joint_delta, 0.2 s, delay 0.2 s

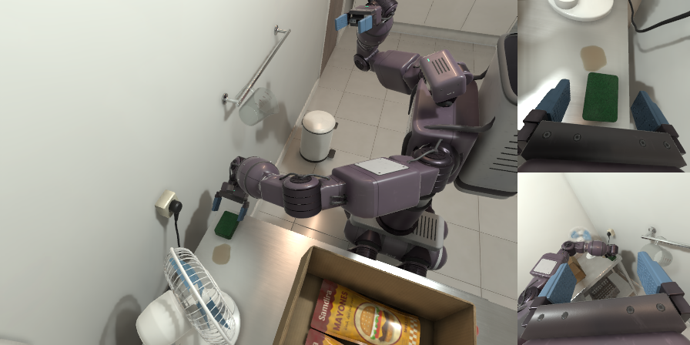R joints 60 49 12 136 -96 71 39, 455 -159 507, 51 86 -7, 82 -51 -28, 94. L joints 91 60 -105 82 60 -95 -45, 677 453 82, 2 82 -58, 100 -3 0, 94. Torso joints 232. Camera 333 868 999, 27 -54 -80, -92 -39 -5

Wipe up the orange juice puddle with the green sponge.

L460475499446492524508492
